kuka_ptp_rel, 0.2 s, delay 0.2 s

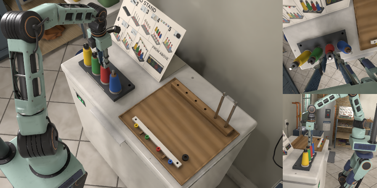R joints -52 33 -34 98 21 56 16, 480 232 163, 0 0 -100, -9 -100 0, 27. Torso joints 399. Base. Camera -35 -553 1209, 40 42 -82, 72 -70 -1

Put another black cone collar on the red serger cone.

PTP_REL {A1 -0.04, A2 -0.13, A3 -0.05, A4 0.04, A5 -0.05, A6 0.04, A7 0.05}
GRIP(43.2)
